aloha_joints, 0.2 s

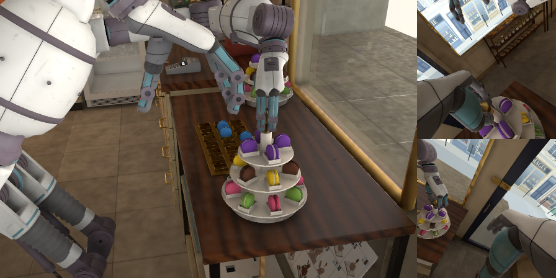R joints 56 79 23 114 86 -107 20, 503 -547 1302, -1 0 -100, 100 1 -1, 119, tips 21 -14 152, 30 130 154, 6 130 155. L joints 121 13 -82 85 106 -64 -23, 680 -240 1107, 1 0 -100, 8 100 0, 17, tips 22 -39 153, 33 -76 154, 9 -77 154. Torso joints 428. Base. Camera 532 -1166 1563, 0 88 -47, 100 -2 -4
[2.113, 0.218, -1.427, 1.491, 1.842, -1.125, -0.408, 0.14, 0.022, -0.039, 0.153, 0.033, -0.076, 0.154, 0.009, -0.077, 0.154, 0.982, 1.384, 0.400, 1.991, 1.506, -1.872, 0.353, 1.00, 0.021, -0.014, 0.152, 0.030, 0.130, 0.154, 0.006, 0.130, 0.155, 0.428, 0.000, 0.000, 0.000]

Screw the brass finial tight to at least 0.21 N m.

[2.072, 0.124, -1.354, 1.303, 2.006, -1.358, -0.866, 0.02, 0.021, -0.053, 0.149, 0.032, -0.070, 0.152, 0.008, -0.071, 0.152, 0.987, 1.389, 0.398, 1.986, 1.510, -1.869, 0.352, 1.00, 0.021, -0.014, 0.152, 0.030, 0.130, 0.154, 0.006, 0.130, 0.155, 0.426, 0.000, 0.000, 0.000]
